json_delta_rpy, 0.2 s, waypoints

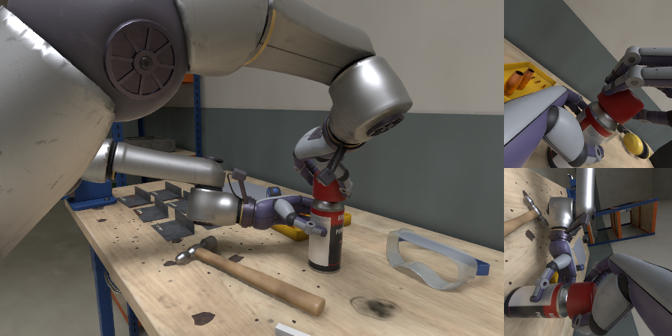R 672 -304 1074, 67 -2 -74, 23 96 18, 59, tips 17 12 137, 26 86 138, 5 89 138, -11 28 70. L 677 -307 989, 0 -98 -19, -100 1 -1, 58, tips 17 -15 137, 26 -88 138, 6 -89 138, -15 -90 133. Camera 131 -528 1221, 78 59 -20, 60 -80 1

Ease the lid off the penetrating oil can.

{"right": {"position": {"x": 2.9, "y": 2.1, "z": 22.0}, "rotation": {"roll": 0.0, "pitch": 0.0, "yaw": -0.5}, "grip": 0.42, "thumb": {"thumb_x": 1.1, "thumb_y": 33.9, "thumb_z": -6.9}, "index": {"index_x": -0.9, "index_y": -16.7, "index_z": -2.9}, "middle": {"middle_x": 0.0, "middle_y": -16.4, "middle_z": -4.1}, "ring": {"ring_x": 0.0, "ring_y": 0.0, "ring_z": -0.2}}, "left": {"position": {"x": -0.1, "y": 0.0, "z": -0.2}, "rotation": {"roll": 0.1, "pitch": 0.2, "yaw": 0.0}, "thumb": {"thumb_x": 0.0, "thumb_y": 1.0, "thumb_z": 0.0}, "index": {"index_x": 0.0, "index_y": -1.0, "index_z": 0.0}, "middle": {"middle_x": 0.0, "middle_y": -1.0, "middle_z": 0.0}, "ring": {"ring_x": 0.0, "ring_y": -1.0, "ring_z": 0.0}}}
